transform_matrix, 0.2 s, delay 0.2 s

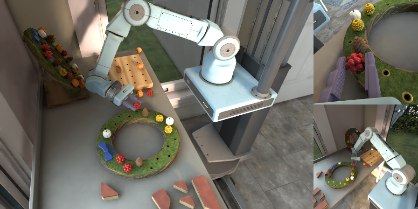R 503 94 63, -61 73 -30, 77 64 0, 29. Base. Camera 644 758 724, -25 -68 -69, -94 34 0
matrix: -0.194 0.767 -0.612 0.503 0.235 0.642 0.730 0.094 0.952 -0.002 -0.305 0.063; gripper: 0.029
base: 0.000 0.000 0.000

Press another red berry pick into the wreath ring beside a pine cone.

matrix: -0.194 0.766 -0.613 0.503 0.236 0.642 0.729 0.094 0.952 -0.003 -0.305 0.051; gripper: 0.000
